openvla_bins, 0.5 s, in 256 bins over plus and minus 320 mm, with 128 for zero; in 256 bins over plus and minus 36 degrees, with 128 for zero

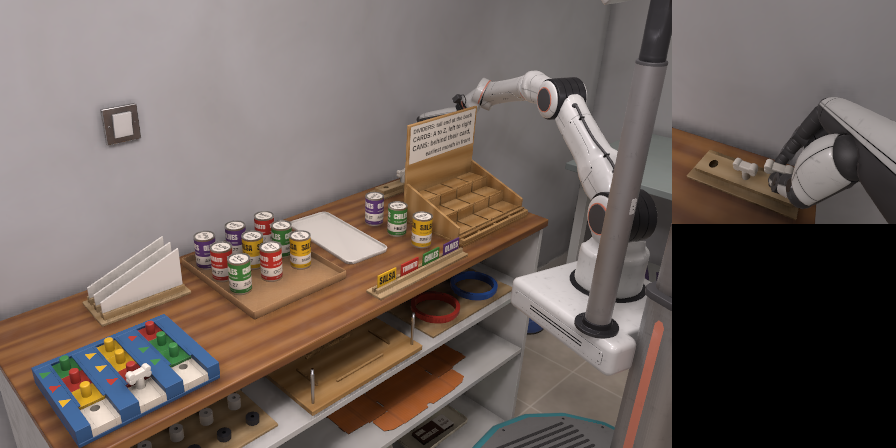R 274 -230 2120, -39 91 16, -65 -39 66, 2, tips 21 47 176, 23 78 178, 9 63 90, -14 60 80, -31 59 73. Base. Camera 820, 0 -90 -44

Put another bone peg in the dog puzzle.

103 122 88 113 129 102 0 128 128 128 128 128 128 128 129 128 128 128 128 128 128 128 128 128 128
